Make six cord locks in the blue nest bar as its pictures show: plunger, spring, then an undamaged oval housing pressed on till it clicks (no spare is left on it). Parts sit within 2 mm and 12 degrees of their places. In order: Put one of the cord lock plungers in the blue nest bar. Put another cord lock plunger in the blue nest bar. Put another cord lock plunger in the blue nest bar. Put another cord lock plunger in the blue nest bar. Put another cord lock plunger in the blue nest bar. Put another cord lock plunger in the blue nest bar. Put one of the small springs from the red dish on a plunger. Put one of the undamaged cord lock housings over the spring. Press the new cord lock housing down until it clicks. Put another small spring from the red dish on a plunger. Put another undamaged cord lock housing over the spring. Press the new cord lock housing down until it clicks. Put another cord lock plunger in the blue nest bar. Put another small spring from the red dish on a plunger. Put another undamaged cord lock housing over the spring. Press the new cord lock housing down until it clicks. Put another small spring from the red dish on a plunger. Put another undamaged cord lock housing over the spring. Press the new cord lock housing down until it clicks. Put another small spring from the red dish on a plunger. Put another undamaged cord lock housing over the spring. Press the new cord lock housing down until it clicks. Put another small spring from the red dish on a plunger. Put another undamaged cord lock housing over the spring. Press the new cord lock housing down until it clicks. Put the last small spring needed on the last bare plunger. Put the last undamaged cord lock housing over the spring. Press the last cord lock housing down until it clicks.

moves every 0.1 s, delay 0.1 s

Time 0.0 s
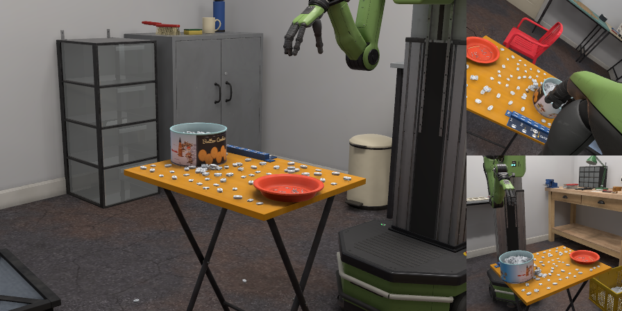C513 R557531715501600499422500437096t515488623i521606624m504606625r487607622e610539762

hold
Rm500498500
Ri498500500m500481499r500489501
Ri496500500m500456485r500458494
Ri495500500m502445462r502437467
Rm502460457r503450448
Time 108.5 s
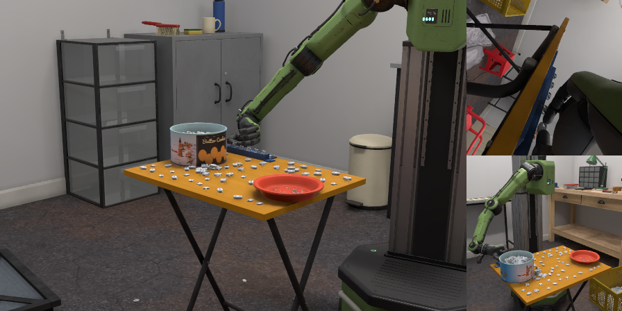C513 R502601705433512427574498432004t518533607i519559608m506545565r490543558e561540746

R500501500
R500504500e500504500
R500504500m500500499
hold
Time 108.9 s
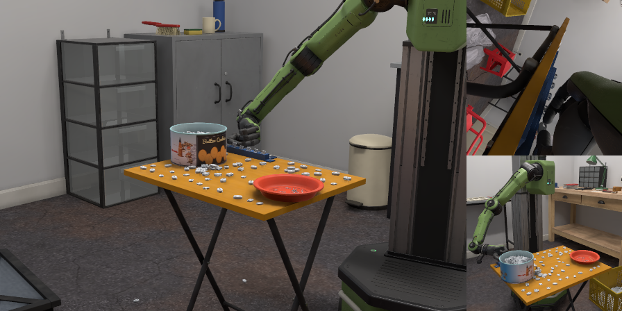C513 R502602705433512427574498432004t517533606i519559608m506545565r490543557e561540746

Ri501495498
Rt500501499i500497498m500500501r500500501
Rm500499503r500499502
hold
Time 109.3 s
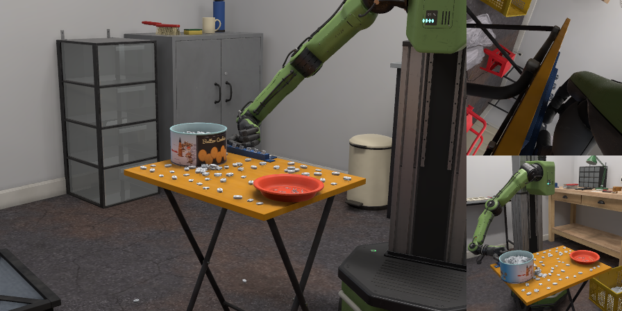C513 R502602706433512427574498432004t517533606i519559608m506545564r490543557e561541746

Ri501498500m500500501r500500501
Rt500499500i501500500m500500498r500501498
Rt500498500i500502500m500501498r500501498
Rt500496501i500503500
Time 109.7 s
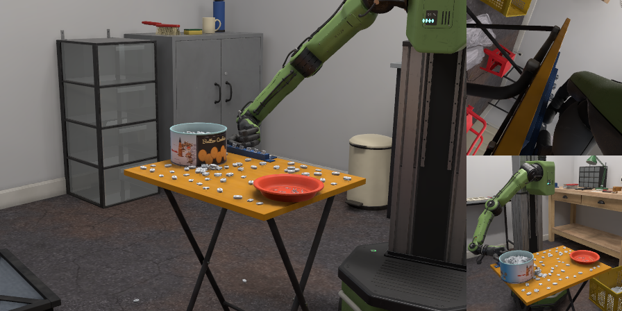C513 R502602706433512427574498432004t517533606i519559608m506544566r490542558e561541746

Rt500498500
hold
R500498500500499500500
R501496501500498500500t500501500
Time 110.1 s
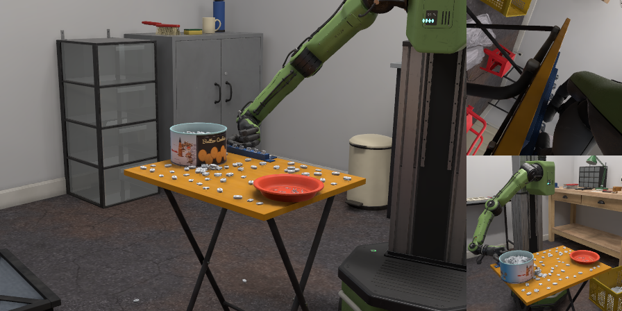C513 R502602706433512427574498432009t517530607i519562608m506545564r490543557e561541746

R501492501499497500500i499501500m500499502r500499502
R501490501499495500500m500499505r500499505
R501491501m500499507r500499505
Rm500500506r500499505
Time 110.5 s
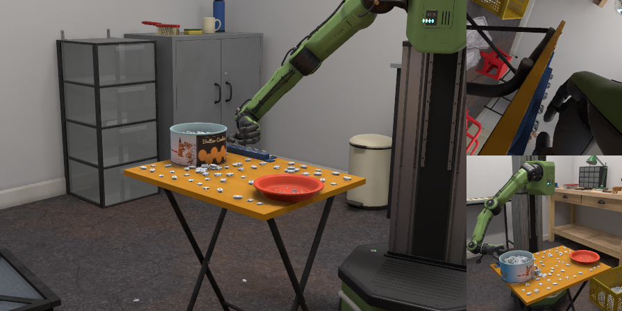C513 R502599706436511424577497436008t517531607i518563608m506544566r490542559e560539747

Rm500500505r500499504
Rm500500502r500499503
R500500500m500500502
R500498500r500500501
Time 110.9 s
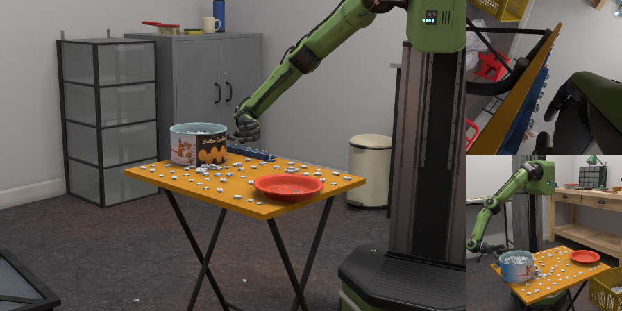C513 R502598706437511423577497437008t517531607i518563608m506543573r490540565e560538748

R500493500e499494500
R500485500500500500500e500486500
R501478500e500479500
R501474500e499476501
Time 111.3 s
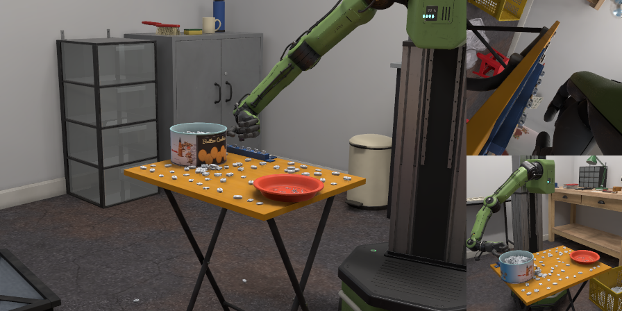C513 R502594706437511423577497437008t517531607i518563608m506543574r490540566e560535748

R501470500e498474501
R501471500e498475501
R501475499e499477500
R501476499e500477500
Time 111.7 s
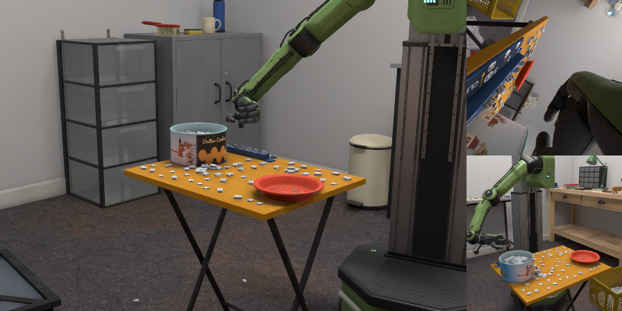C513 R502583706439511422578496438008t517531607i518563608m506543574r490540566e559525748

R501476499e500477500
R501474500e499477500
R501475500e500477500
R501475500e500477500
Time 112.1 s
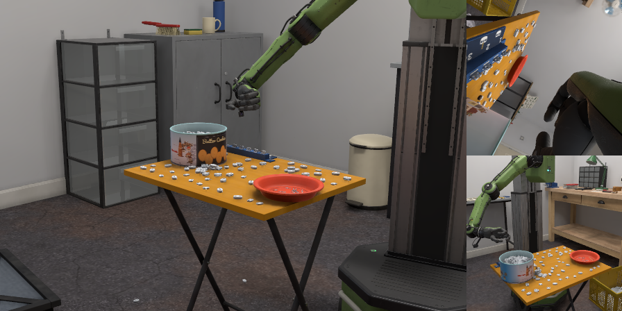C513 R502573706439511422578496438008t517531607i518563608m506543574r490540566e559515748

R502478499e501478500
R502483499e502481500
R501491500
hold
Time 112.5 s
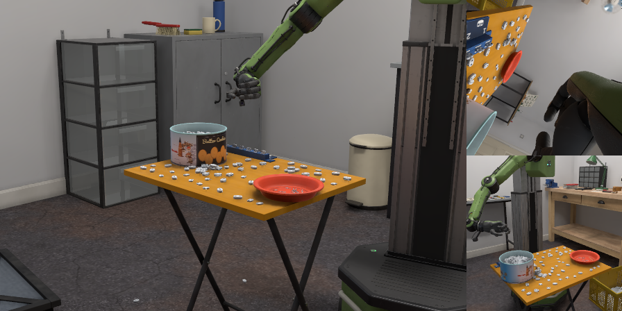C513 R502565706437511423577497437008t517531607i518563608m506543574r490540566e560505748

hold
hold
hold
hold
B500500505
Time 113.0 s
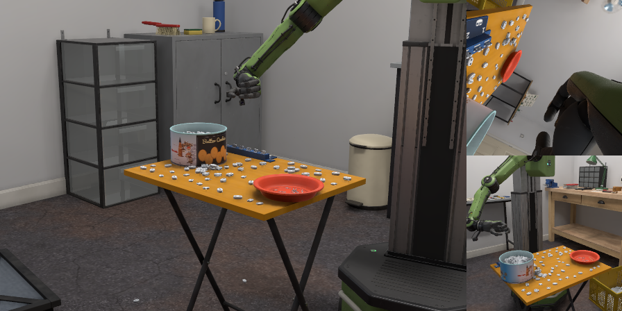C513 R502565706438511423578497437008t517531607i518563608m506543574r490540566e560505748

B500500517
B500500534
R500500498 B500500550
R501500497 B500500562
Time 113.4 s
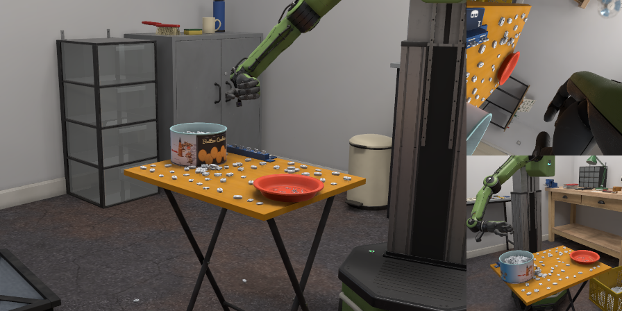C513 R502565696443511419582497442008t517531607i518563608m506543574r490540566e557505743

B500500569
R501499499 B500500570
B500500566
B500500557
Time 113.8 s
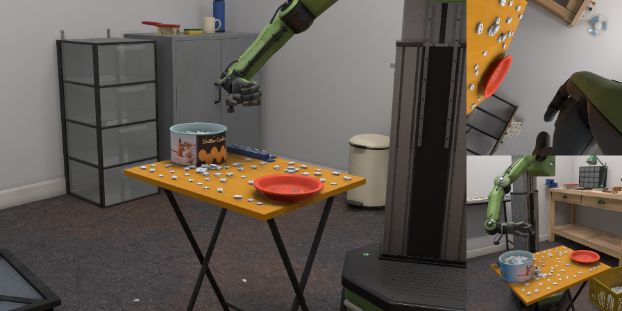C513 R505565665460511409591497460008t517531607i518563608m506543574r490540566e550505724

B500500545
R499500501 B500500529
R499500502 B500500513
R499500502
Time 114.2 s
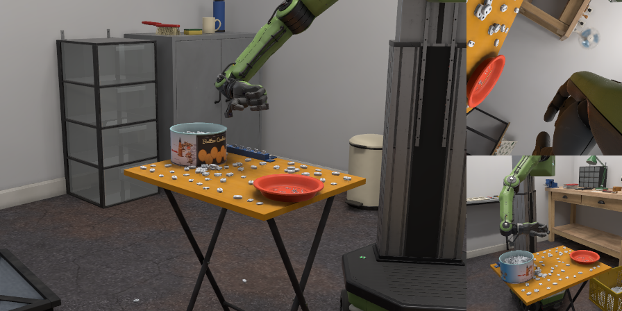C513 R509565648471511405595497470008t517531607i518563608m506543574r490540566e547504709

hold
hold
hold
R499507495503503495500t500497500i499502500
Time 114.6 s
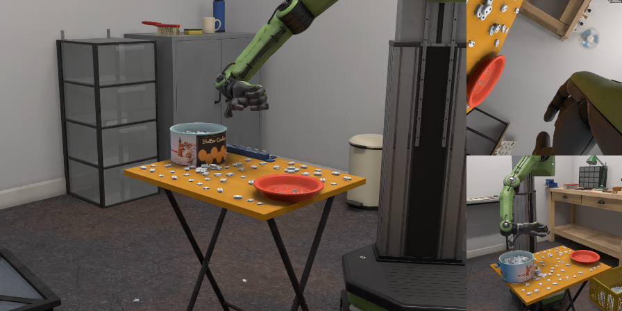C513 R509565648471511405595497470008t517531607i518563608m506543574r490540566e547504709

R499515490507507489500
R498522484510511483500i500502499
R496525481512514479500
R494526480513515478500
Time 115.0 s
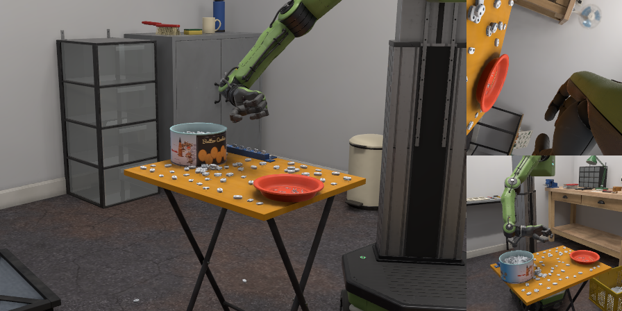C513 R508572644463527411589483458012t517528607i517565608m506543574r490540566e548506708

R494525481513516478500
R493523482512517478500
R493521482512518478500
R493519482512519478500
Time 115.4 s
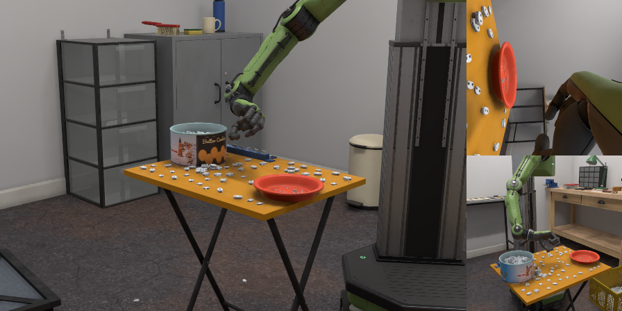C513 R505584636458555428568467434012t517528607i518566607m506543574r490540566e550509706

R493517483511520479500
R493515485510521480500
R494514487509521480500
R496512489508522481500
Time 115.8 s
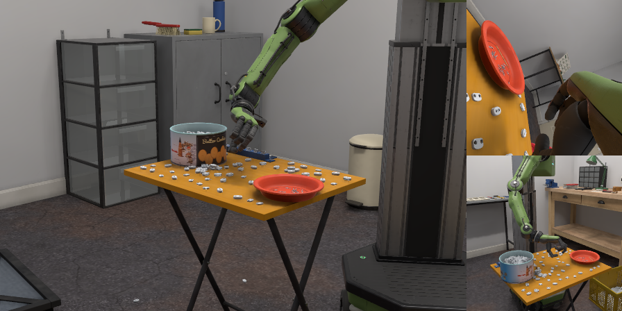C513 R502591630461578451533462414012t517528607i518566607m506543574r490540566e550510704

R497511490507523482500
R497509491507524483500
R498507492506525483500
R499506494505526484500
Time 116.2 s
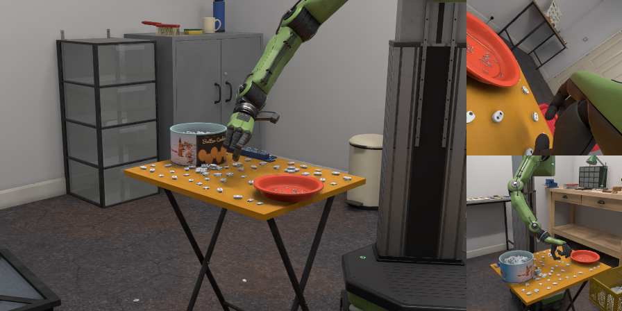C513 R501596627470591471492468406012t517528607i518566607m506544574r490540566e550511704

R501505496504527486500
R502504498504527487500
R504503499503528488500
R505502501502528489500
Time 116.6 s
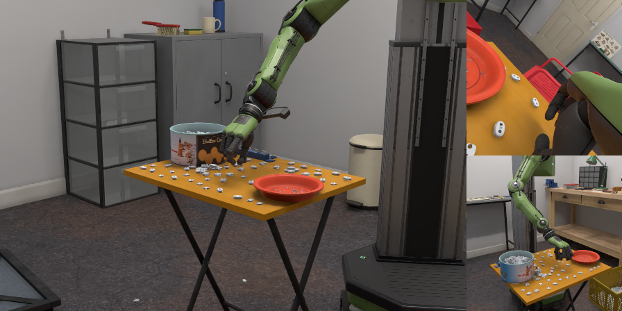C513 R502599626482597486450479416012t517528607i518566607m506543574r490540566e551511703

R506501502501529490500
R508501503501529491500
R509501504500529492500
R510500506500530493500
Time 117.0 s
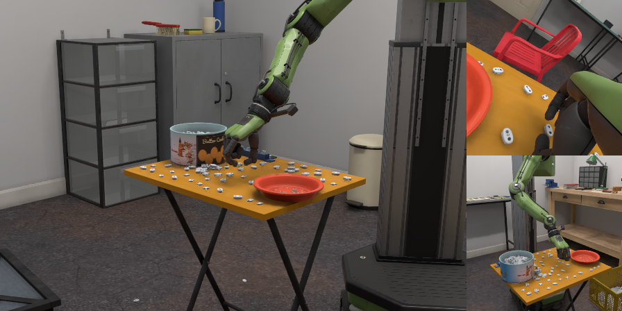C513 R506599627492599493417490445012t517528607i518566607m506543574r490540566e552513703

R512500507500530494500
R513500507500530495500
R514500507500530496500
R515500507500530496500
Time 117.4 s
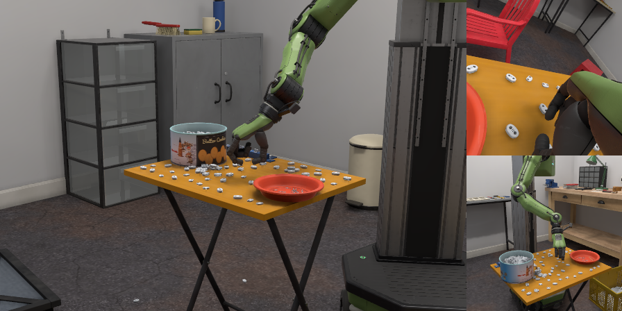C513 R511599630499600494401498486012t517528607i518566607m506543574r490540566e555517701

R516500508500530497500
R517500509500530498500
R518500509500530499500
R520500508500530499500
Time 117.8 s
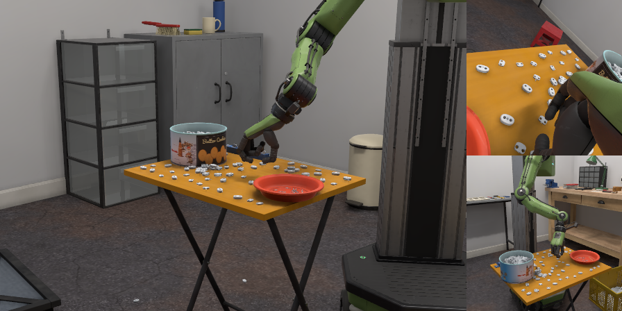C513 R518599634500600493405502531012t517528607i518566607m506543574r490540566e560521696

R521501508500531500500
R522503508501531501500
R522504508501529501500
R519504506501523502500
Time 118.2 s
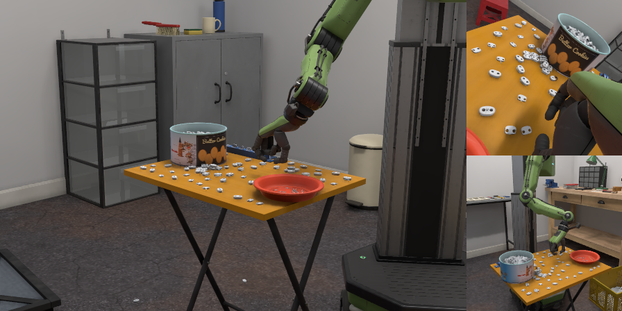C513 R527600637496600494428502569012t517528607i518566607m506543574r490540566e566526691

R514502504502517501500
R508501502502509501500
hold
R500500501500500500500
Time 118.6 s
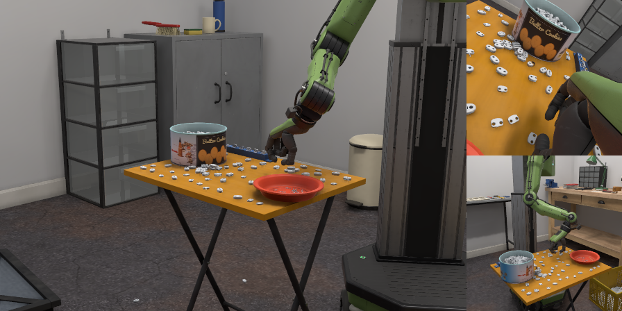C513 R532601639493600496444499583012t517528607i518566607m506543574r490540566e570529686

hold
R500501500
R500504499e500504500
R500508499e500508500
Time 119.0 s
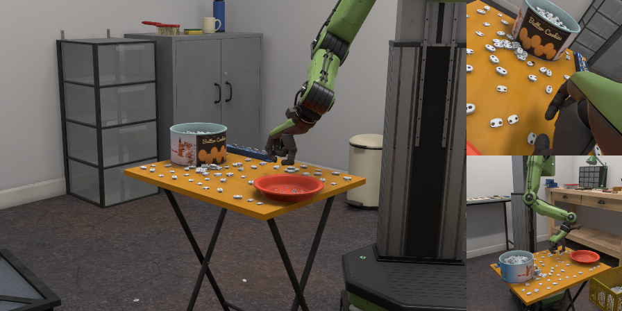C513 R532601639493600496444499583012t517528607i518566607m506543574r490540566e570529686

R500509500e500509500
Re500505500
hold
hold
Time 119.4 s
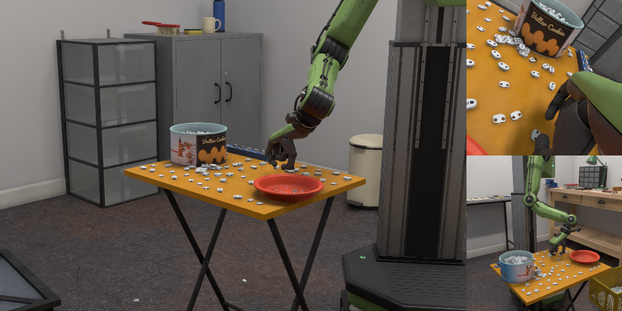C513 R532604639493600496444499583012t517528607i518566607m506543574r490540566e570532686

hold
hold
R500499501
R501498500
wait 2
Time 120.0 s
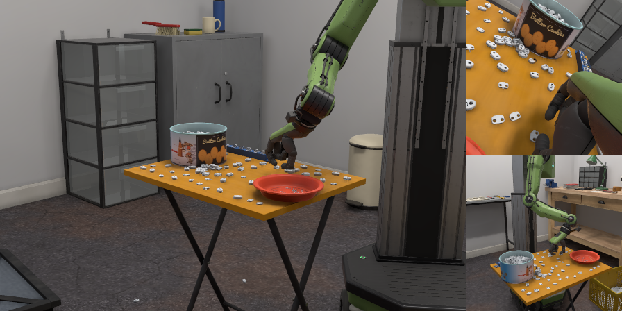C513 R532604639493600496444499583012t517528607i518566607m506543574r490540566e570532686

hold
R500502500
R500509500e500509500
R500516500e500517501
R500518500e500520501
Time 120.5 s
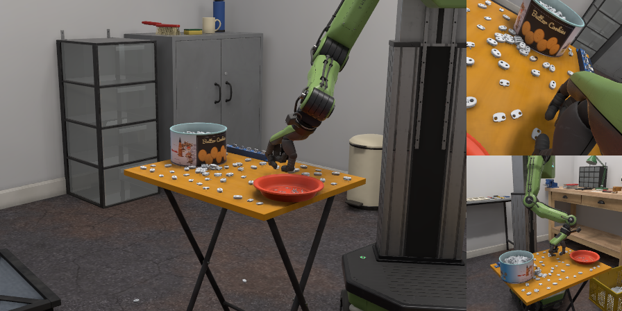C513 R532606639493600496444499583012t517528607i518566607m506543574r490540566e570533686

R500513500e500515501
R501506500e500507501
hold
hold
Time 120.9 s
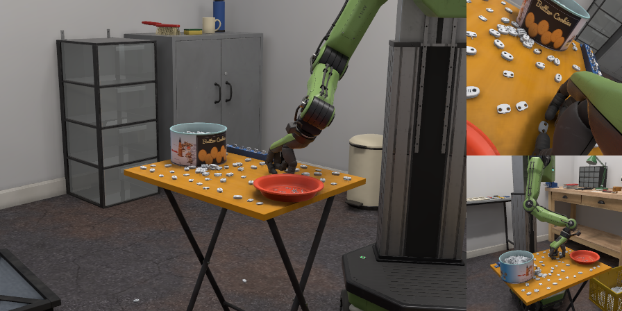C513 R532610638493600496444499583011t517529606i518566607m506543574r490540566e570539686

hold
Rt501500501
R499500501t500504501i500496501
R499499501
Rt500504500i500495500
R500500501500500500500i500496500
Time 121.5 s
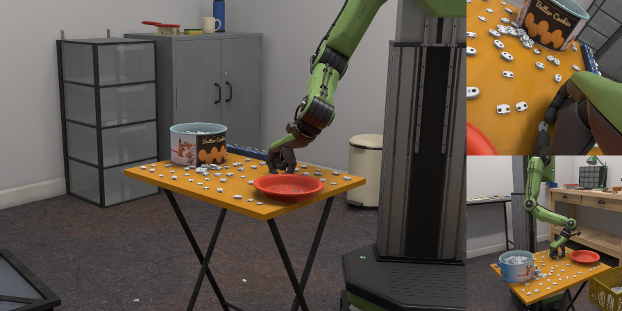C513 R532610639493600496444499583006t517532607i518562608m506543574r490540566e570539686

Rt500502500
hold
Rt501501498i501496498m500500499r500500499
Rm500500498r500500498
Rt500503498i501495498m500500497
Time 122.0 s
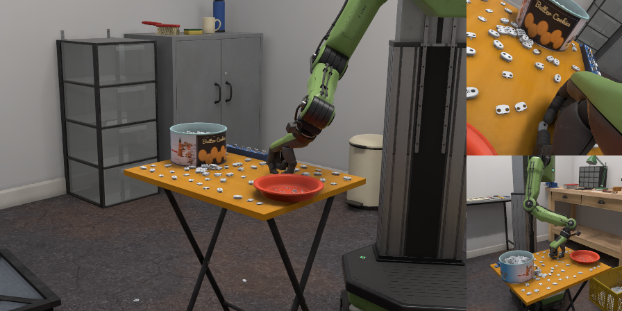C513 R532610639493600496444499583004t517533607i518560608m506543574r490540566e570539686

Rm500500497r500500498
Rt500505498i501495498m500500497r500500497
Ri501494497m500500497
Rt500506497i501493497m500500497r500500497
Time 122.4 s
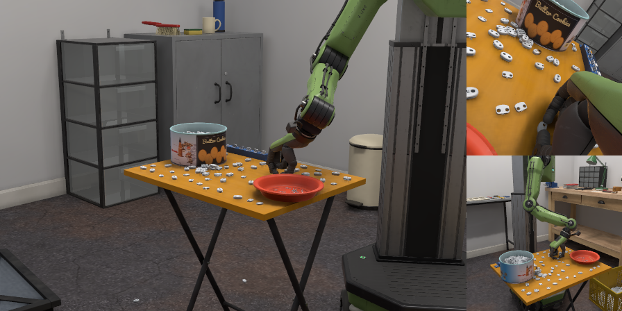C513 R532610639493600496444499583004t518533606i518559608m506543570r490540563e570539686

Rt500507497i501492497m500500497r500501497
R500500500t500506497i501493497m500500497
R500495500m500500497r500501497e500496500
R500487500t501505498i501494497e500487500
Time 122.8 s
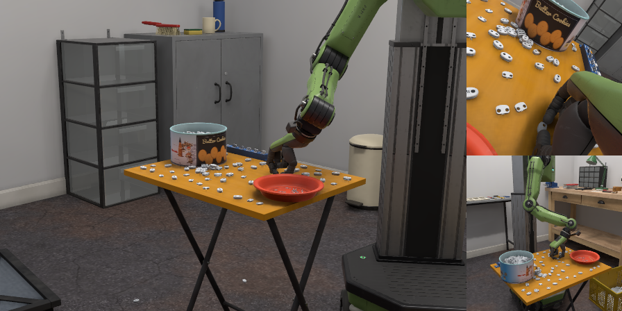C513 R532610639493600496444499583004t517533606i518559608m506544566r490541559e570539686

R499479500t501504498i501495497m500501498r500501498e500480500
R500476500t501503498i501496498e499477500
R500477500t500503498m500501500r500501500e500478500
R500483500m500500501r500500501e500481500
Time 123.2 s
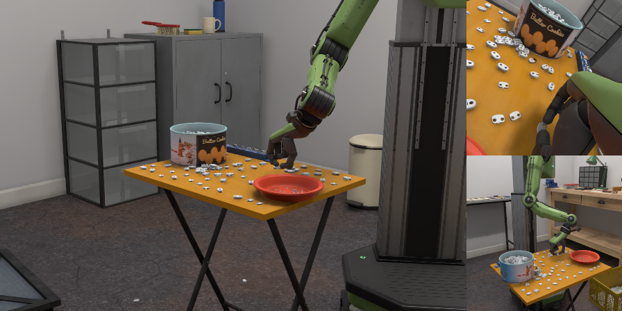C513 R532602639493600497444499583004t518533607i518559608m506544564r490542557e570531686

R500491500t500502499m500500502r500499502e500490500
Rm500499502
R500500500i500497499m500500502r500499502
hold
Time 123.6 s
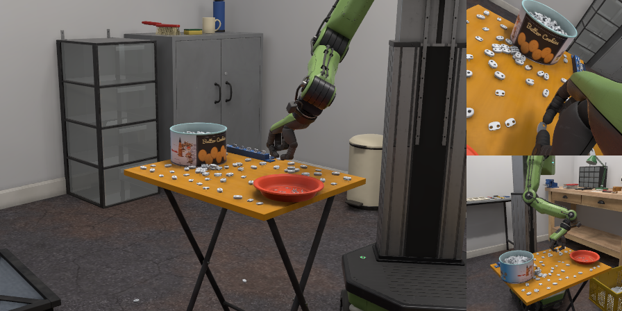C513 R532598639493600496444499583004t518533607i518559608m506544565r490542558e570526686

Rm500500501
Rm500500501r500500501
Rt500501499m500500502 B500500494
Rr500500501 B500500481
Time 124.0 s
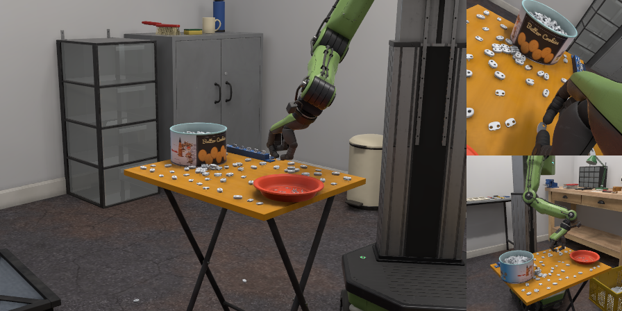C513 R532598639493600496444499583004t518533607i518559608m506544567r490541560e570526686

R500500501i501498499m500500502r500500502 B500500463
B500500448
R500500502i500498499m500500502 B500500438
B500500432
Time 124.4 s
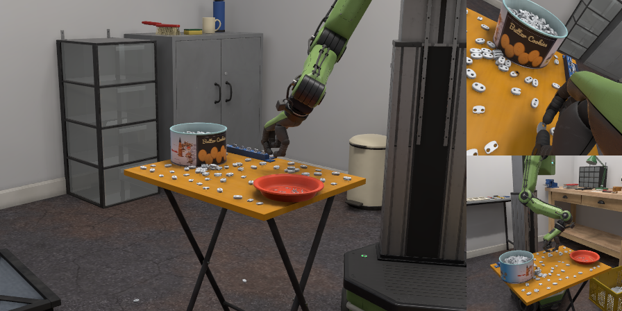C513 R527598651493600497452499588004t518533607i519559609m506544569r490541562e569526694

B500500429
R500500500 B500500432
B500500439
B500500450
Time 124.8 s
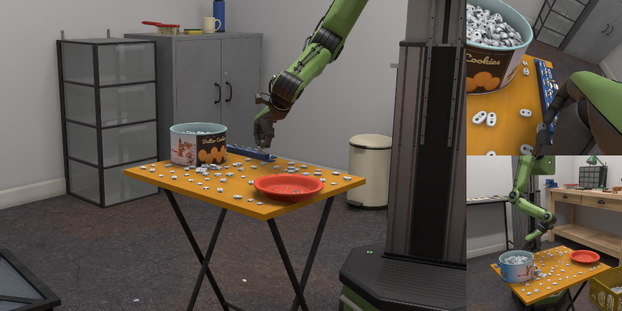C513 R521598677492600499471499596004t518533607i518559609m506544570r490541562e571526712

B500500463
R500499499 B500500480
hold
R500499499
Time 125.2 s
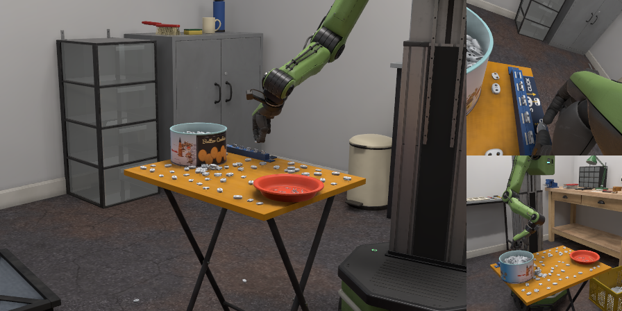C513 R520598693492600500482499598004t518533607i518559609m506544570r490541562e574526721

hold
hold
hold
R498500501500498500500
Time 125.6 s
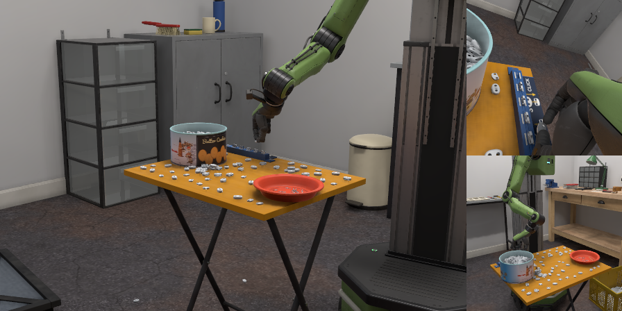C513 R520598692492600500482499598004t518533607i518559609m506544570r490541562e573526721

R495499502500495500500
R491498505499492500500
R488498507499489501500
R486497509500486500500
